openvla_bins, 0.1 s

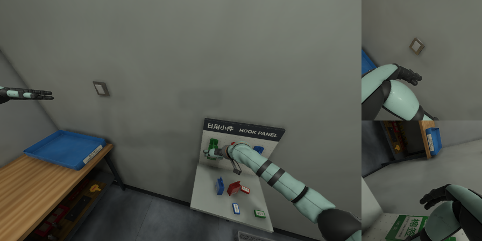R 180 199 670, 13 44 89, -96 -18 23, 68, tips 13 -1 105, 18 80 105, 3 80 106. L -375 -68 322, 85 -5 53, 53 20 -82, 81, tips 13 10 103, 18 -89 104, 3 -89 105. Base. Camera 751, 0 -82 -57

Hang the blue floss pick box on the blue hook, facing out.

131 135 123 118 134 148 225 128 128 128 128 128 128 128 128 128 128 128 128 128 128 128 255 128 128 128 128 128 128 128 128 128 128 128 128
